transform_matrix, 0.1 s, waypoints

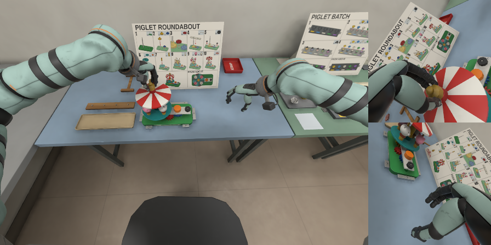R 513 -197 122, 0 0 -100, 70 71 0, 51, tips 13 8 105, 20 71 105, 5 71 106. L 544 130 187, 0 0 -100, -93 38 0, 18, tips 10 -23 104, 21 -53 106, 5 -53 105. Base. Head 1 46. Camera 170 1 518, 54 1 -84, 2 -100 0
right matrix: -0.713 0.701 -0.005 0.513 0.701 0.713 -0.001 -0.197 0.003 -0.004 -1.000 0.122; gripper: 0.051; thumb: 0.013 0.008 0.105; index: 0.020 0.071 0.105; middle: 0.005 0.071 0.106
left matrix: -0.378 -0.926 0.003 0.544 -0.926 0.378 0.002 0.130 -0.003 -0.002 -1.000 0.187; gripper: 0.018; thumb: 0.010 -0.023 0.104; index: 0.021 -0.053 0.106; middle: 0.005 -0.053 0.105
base: 0.000 0.000 0.000
head: 0.017 0.803

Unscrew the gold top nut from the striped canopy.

right matrix: -0.721 0.692 -0.002 0.513 0.692 0.721 0.005 -0.197 0.005 0.002 -1.000 0.122; thumb: 0.012 0.008 0.105; index: 0.020 0.070 0.105
left matrix: 0.005 -1.000 0.002 0.544 -1.000 -0.005 -0.005 0.129 0.005 -0.002 -1.000 0.187; gripper: 0.003; thumb: 0.020 -0.046 0.096; index: 0.018 -0.039 0.101; middle: 0.005 -0.042 0.100
base: 0.000 0.001 0.000
head: 0.021 0.794
